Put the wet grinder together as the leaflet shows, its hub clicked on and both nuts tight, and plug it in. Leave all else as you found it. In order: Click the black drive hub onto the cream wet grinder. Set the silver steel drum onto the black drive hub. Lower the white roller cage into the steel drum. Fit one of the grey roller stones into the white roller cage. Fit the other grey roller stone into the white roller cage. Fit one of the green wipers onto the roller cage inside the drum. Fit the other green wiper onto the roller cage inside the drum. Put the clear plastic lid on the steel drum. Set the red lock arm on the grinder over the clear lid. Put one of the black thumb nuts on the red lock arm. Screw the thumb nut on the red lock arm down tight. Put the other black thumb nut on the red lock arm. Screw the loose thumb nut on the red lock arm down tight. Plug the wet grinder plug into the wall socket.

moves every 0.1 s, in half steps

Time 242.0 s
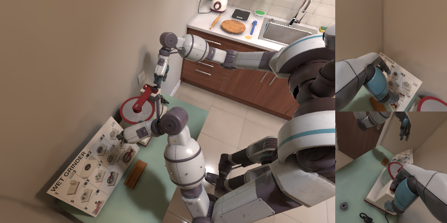C554 R498692441500600500455500411029t521522653i522589654m509554593e610673481 L465667343465582545581502559045t521487653i521397655m509446593e547703261

R491500476i499508500
R484500478i498509501
R479500482i498509501
R475500487i498508501
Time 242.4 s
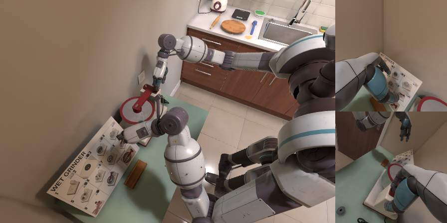C554 R496691436500600500455500410032t521522653i522595655m509554593e608673479 L465667343464582545581502559045t521487653i521397655m509446593e547703261

R472502495
R472502503i498502500
R474500508
R479500512i499497499
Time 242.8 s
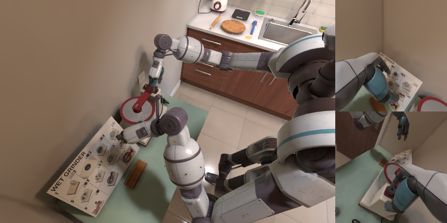C554 R491692436500600500455500411035t521522653i521600655m509554593e603673477 L465667343464582545581502559045t521487653i521397655m509446593e547703261

R484500516i500495499
R488500521i500494499
R493498525i500493500
R500500525i500492500
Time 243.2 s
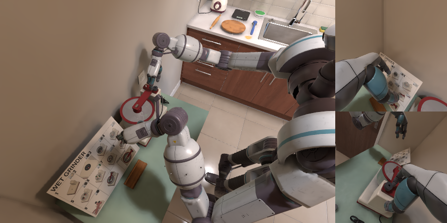C554 R488692440500600500455500411035t521522653i521600655m509554593e601672477 L465667343465582545581502559045t521487653i521397655m509446593e547703261

R508500526i500490500
R515500524i501489499
R521500520i501487499
R528500512i501487499
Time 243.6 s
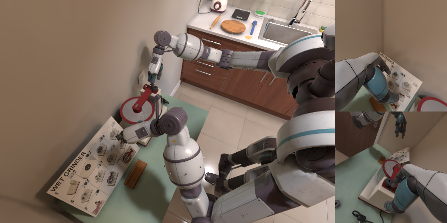C554 R489692445500600500454500411032t521522653i521594655m509554593e603671479 L464668343465582545581502559045t521487653i521397655m509446593e547703261

R530500504
R528502497
R523502493i499503500
R519502487i499506500
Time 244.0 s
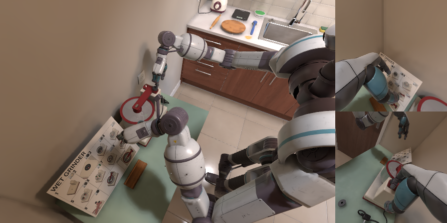C554 R496692444500600500455500411029t521522653i522588654m509554593e609672480 L465667343465582545581502559045t521487653i521397655m509446593e547703261

R515500486
R511500480i499506500
R506502477i499507501
R501502473i499507501
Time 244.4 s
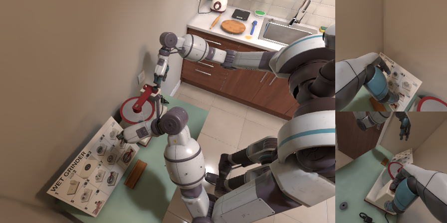C554 R498692441500600500455500411028t521522653i522588654m509554593e610672481 L465667343464582545581502559045t521487653i521397655m509446593e547703261

R493502472i499509501
R485502476i498510501
R476502477i498509501
R465502473
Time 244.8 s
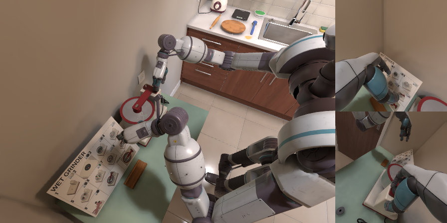C554 R495692435500600500455500411033t521522653i522596655m509554593e608673479 L465667343464582545581502559045t521487653i521397655m509446593e547703261

R462502474i498506500
R477500481i499500500
Ri500496499
Ri501495499
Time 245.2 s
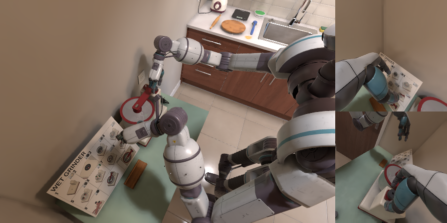C554 R491692432500600500455500411033t521522653i521597655m509554593e602674476 L465667343465582545581502559045t521487653i521397655m509446593e547703261

hold
Ri500498500
hold
R497502501
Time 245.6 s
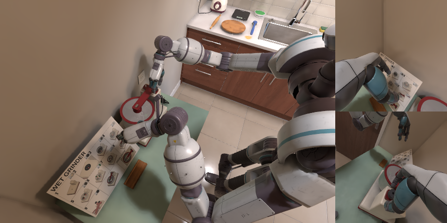C554 R491692432500600500455500411032t521522653i521594654m509554593e603674476 L465667343465582545581502559045t521487653i521397655m509446593e547703261

hold
hold
hold
R499500504
R497500508
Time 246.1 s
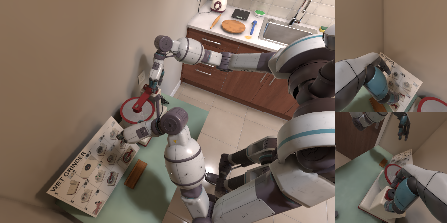C554 R491692433500600500455500411032t521522653i521594654m509554593e603674476 L465667343465582545581502559045t521487653i521397655m509446593e547703261

R496500511
R496500511
R498500512
R498500512
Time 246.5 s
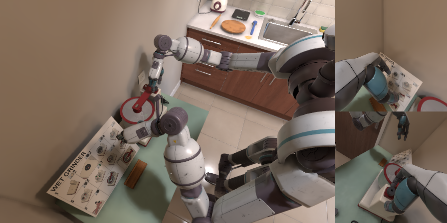C554 R490692435500600500455500411033t521522653i521596655m509554593e602673477 L465667343465582545581502559045t521487653i521397655m509446593e547703261

R496500511i500498500
R494500513
R492500512i500495500
R492500512
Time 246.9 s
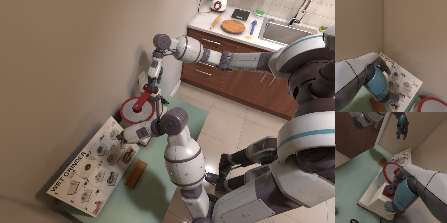C554 R489692437500600500455500411034t521522653i521598655m509554593e602673477 L465667343464582545581502559045t521487653i521397655m509446593e547703261

R494500513i501493499
R495500513i501492499
R497500514i501491499
R499500515
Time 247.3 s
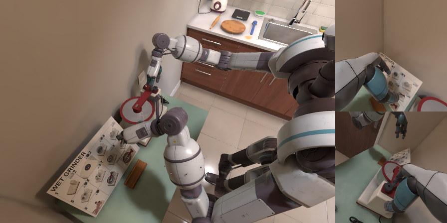C554 R488692439500600500455500411033t521522653i521597655m509554593e601672477 L465667343465582545581502559045t521487653i521397655m509446593e547703261

R501498515i501490499
R505498516
R507500515i501489499
R508500513i501489499
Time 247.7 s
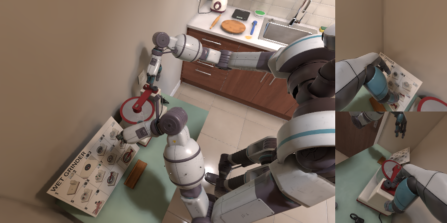C554 R487692442500600500454500411031t521522653i521594654m509554593e601671477 L464667343465582545581502559045t521487653i521397655m509446593e547703261

R509500510
R512498508
R513500506
R513500506i500498500
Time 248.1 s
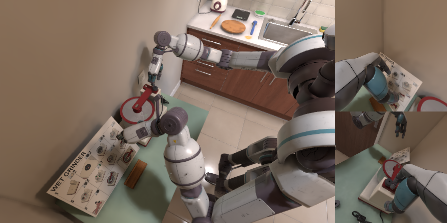C554 R489692444500600500454500411028t521522653i522587654m509554593e603671478 L465667343465582545581502559045t521487653i521397655m509446593e547703261

R513502505i500501500
R512502502i499503501
R513502500i499505501
R513500500i499506501
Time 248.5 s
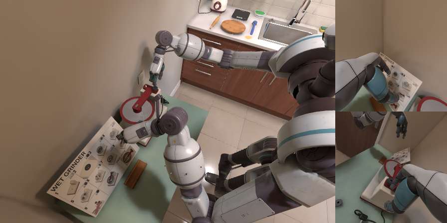C554 R492692445500600500454500411028t521522653i522588654m509554593e605671479 L465667343465582545581502559045t521487653i521397655m509446593e547703261

R513500498i499506500
R514502496i499506500
R513502494i499506500
R513502492i499507500
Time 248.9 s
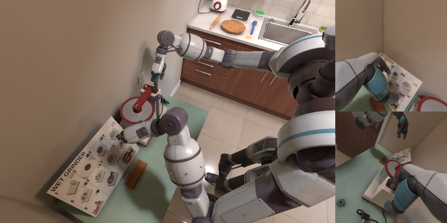C554 R494692446500600500454500411029t521522653i522590654m509554593e607671480 L465667343465582545581502559045t521487653i521397655m509446593e547703261

R512502489
R509502486i499508501
R507502486i499508501
R507502486i499509501
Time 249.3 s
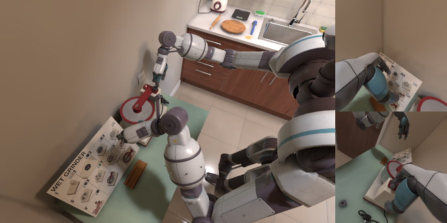C554 R496692444500600500454500411029t521522653i522590654m509554593e609672481 L465667343465582545581502559045t521487653i521397655m509446593e547703261

R506502483i499510501
R504502482
R502502482i498512501
R499502483
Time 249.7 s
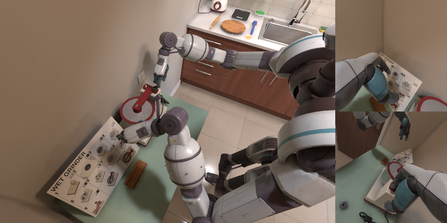C554 R498692442500600500454500411029t521522653i522589654m509554593e610672481 L465667343464582545581502559045t521487653i521397655m509446593e547703261

R496502482i498514500
R492502480i498515500
R489502482i497516500
R488502485i497516500
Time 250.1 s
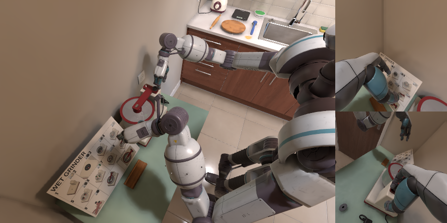C554 R498692439500600500455500411029t521522653i523590654m509554593e609673480 L465667343464582545581502559045t521487653i521397655m509446593e547703261

R486502487i496517500
R484502486
R499502502i495519500
R500502506
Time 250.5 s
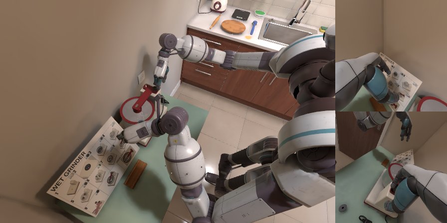C554 R498692439500600500456500410032t521522653i522596655m509554593e609673480 L465667343464582545581502559045t521487653i521397655m509446593e547703261

Ri495516500
hold
Ri496512500
Ri496511500
R497502497i496510500
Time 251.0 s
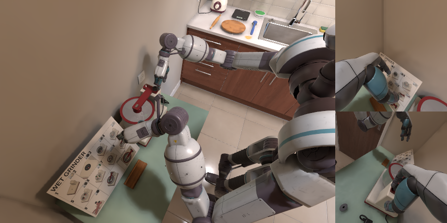C554 R498692439500600500456500410033t521522653i521596655m509554593e610673480 L465667343464582545581502559045t521487653i521397655m509446593e547703261

R510502497
R505502487i496509499
R483500469i498501499
R458500462i501490499
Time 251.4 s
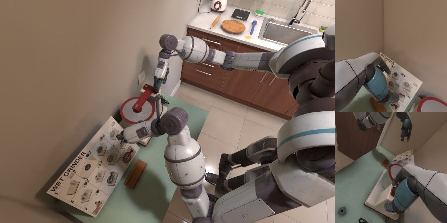C554 R497692435500600500455500411037t521522653i520605655m509554593e610674479 L465667343464582545581502559045t521487653i521397655m509446593e547703261

R439504473i501489500
R446506486i501491500
R472502497
Ri500498500
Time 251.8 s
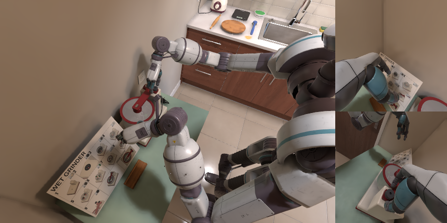C554 R488693432501600500455500411032t521522653i521595655m509554593e600674475 L464668343465582545581502559045t521487653i521397655m509446593e547703261

R504498501
hold
hold
R500502500t500501500i500497500
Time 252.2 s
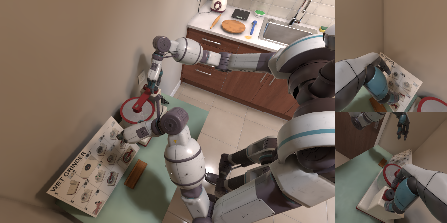C554 R489692432500600500455500411031t521522653i521594655m509554593e600674475 L465667343464582545581502559045t521487653i521397655m509446593e547703261

R501502503t500504500i501494500
hold
Rt500504500i501494500
Rt500503500i500494500
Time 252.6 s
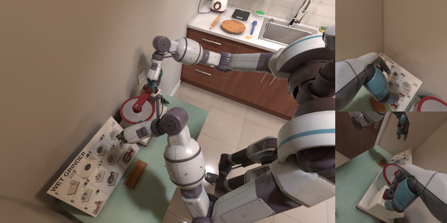C554 R489693433500600500455500411024t521526653i523588655m509554593e601674475 L465667343464582545581502559045t521487653i521397655m509446593e547703261

Rt500503500i500495500
Rt500503500i500494500
Rt500504500i501494500
R502500501500512500500t500504500i500499500
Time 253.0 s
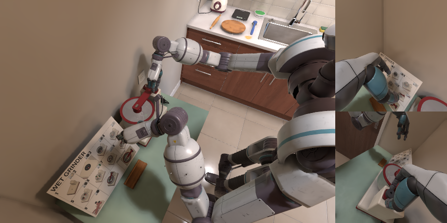C554 R489693432500600500454500411018t521530653i523583655m509554593e601674475 L465667343465582545581502559045t521487653i521397655m509446593e547703261

R501500503500528500500t500504500
R503500503500536500500t500504500
R501500503499538502500t500504500
R499500502499536502500t500504500
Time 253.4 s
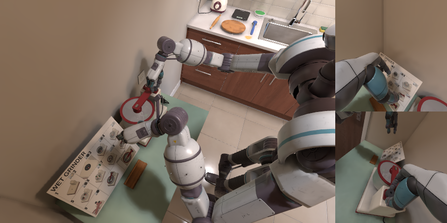C554 R489692433500600500433500426014t522534653i523585655m509554593e606676476 L465667343465582546581502559045t521487653i521397655m509446593e547703261

R502502501500536500500t500504500
R502500501502536501500t499500500
R500500500502536501500t501510497i502485496m500500499
R500500500499536502500t503523492i505472491m500499496
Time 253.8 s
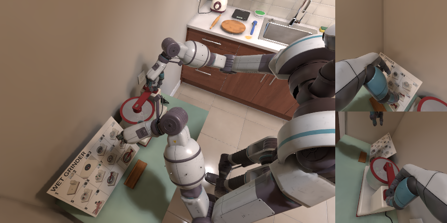C554 R489693433501600500416500446012t520536653i523583655m509555592e610678476 L465667343465582545581502559045t521487653i521397655m509446593e547703261

R501500503499538502500t505535487i507462485
R501500503502538501500m500500496
R501498503502536501500m500500496
R501498504502528501500t508534487m500500496
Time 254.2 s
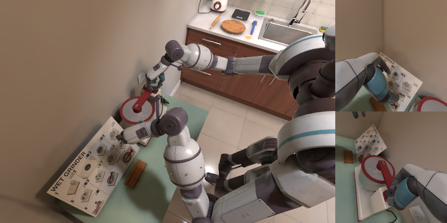C554 R489693432500600499405500469010t517537652i523581655m509554587e613681475 L465667343465582546581502559045t521487653i521397655m509446593e547703261

R500500506502520501500t510534487m500500496
R500500506502514501500
R501500503500494500500i506465486m500500496
hold
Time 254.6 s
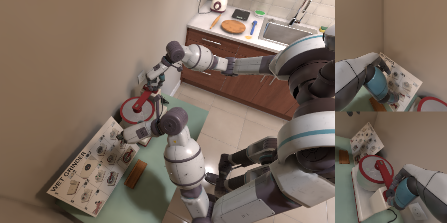C554 R489693432500600500404500473010t516537652i524581655m509554583e613682474 L465667343465582545581502559045t521487653i521397655m509446593e547703261

Rt512534487m500500496
hold
Ri498464485m500501498
R501498498500500500500
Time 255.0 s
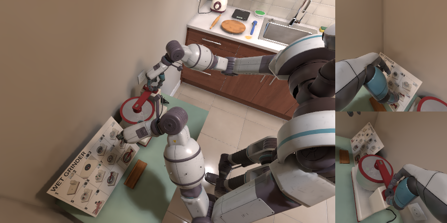C554 R489693433500600500404500472010t520537652i528581655m509555579e613681475 L465667343465582545581502559045t521487653i521397655m509446593e547703261

hold
Rt512534487i504465486m500501499
hold
Rt512533488i506467487
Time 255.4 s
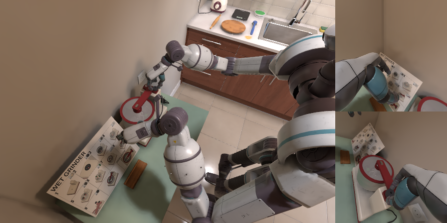C554 R489693433500600499404500471011t521537653i523581655m509556578e613681474 L465667343464582545581502559045t521487653i521397655m509446593e547703261

Rt504517495i502484495
Rt498500500i499500500m500499501
Rt498500500i500501500
Rt499499500
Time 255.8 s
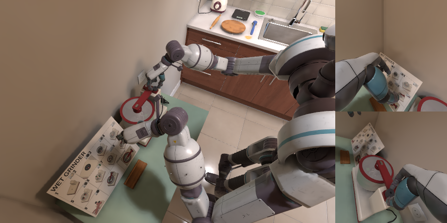C554 R489692433500600500404500471014t519535653i523584655m509555579e613681474 L465667343464582545581502559045t521487653i521397655m509446593e547703261

Ri500500499
Rt500499500i500500499
Rt499494500i499504500m500500501
Rt501490500i499508500m500499507
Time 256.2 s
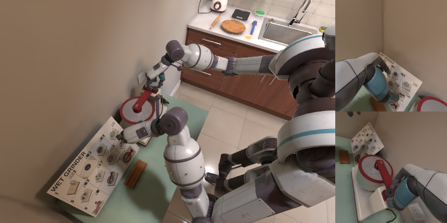C554 R489692433500600500404500472018t519532653i522586655m509555580e613681475 L465667343465582545581502559045t521487653i521397655m509446593e547703261

Rt502493500m500500507
Ri500503500m500500508
Ri500499500m500500507
Ri500498500m500500506
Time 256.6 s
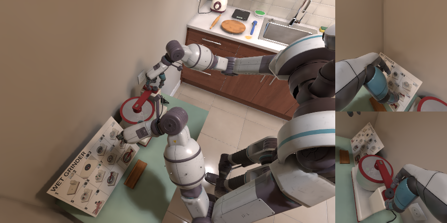C554 R489692433500600500404500472025t521527653i522591655m509554590e613681475 L465667343465582545581502559045t521487653i521397655m509446593e547703261

Ri500498500
hold
Rm500500501
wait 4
R502500501
hold
hold
hold
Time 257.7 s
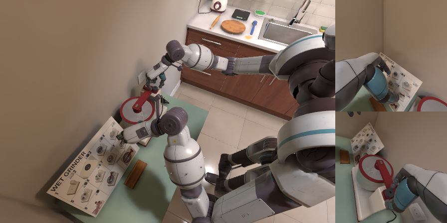C554 R489692433500600500404500472025t521526653i522590655m509554593e613681475 L465667343465582545581502559045t521487653i521397655m509446593e547703261

R500500494t500503500i500497500
R501500490501500498500t500504500i500496500
Rt500504500i500495500
R501500498t500504500i500495500
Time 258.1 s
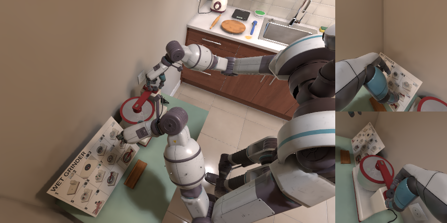C554 R489692432501600500404501472019t521530653i522585655m509554593e612681474 L465667343465582545581502559045t521487653i521397655m509446593e547703261

Rt500503500i500495500
Rt500503500i500495500
Rt500503500i500501500
Rt500504500i500501500
hold
R502500501500510500500t500500501
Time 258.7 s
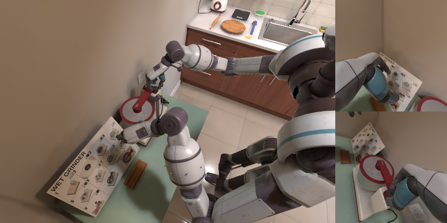C554 R489692432501600500404501472014t521535653i523585655m509554593e613681474 L465667343465582545581502559045t521487653i521397655m509446593e547703261

R502500501500524500500t501508498i502489497m500500499
R500500500500534500500t502518495i503479494m500500496
R500500500502536501500t502521493i504475493
R502498501502536501500t503523492i504473492m500500496
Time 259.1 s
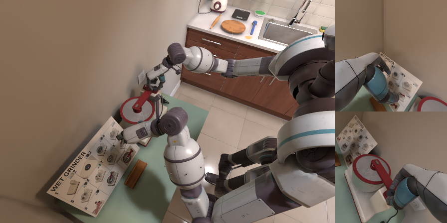C554 R489693431501600499400501492010t520538653i524582654m509554590e612684472 L465667343465582545581502559045t521487653i521397655m509446593e547703261

R501498503502536501500t505527490i504471490m500500496
R503498503500536500500t507530488i504467487m500500496
R502498505500536500500t508533487i504466486m500500496
R502498505502530501500t510532487m500500496
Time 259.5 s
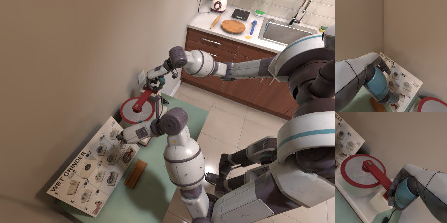C554 R489693431500600498401501517009t516538652i525581655m509554585e611687468 L464667343465582545581502559045t521487653i521397655m509446593e547703261

R504498506502522501500t512533487m500500496
R501498503502516501500t511529489i495472488m500500496
R500498500503512499500t511530488i493469486
R500498500503512499500t512531488i494468486m500501498
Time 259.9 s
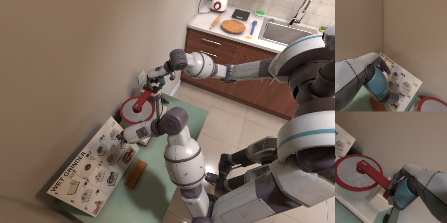C554 R489693431499600499404500529007t515539651i529580654m509554580e610689465 L465667343464582545581502559045t521487653i521397655m509446593e547703261

R504498508501514498500t516532487m500501498
R503500503500496500500t517533487i501469487
R501500498t516532487i497468486
R500500500500496500500
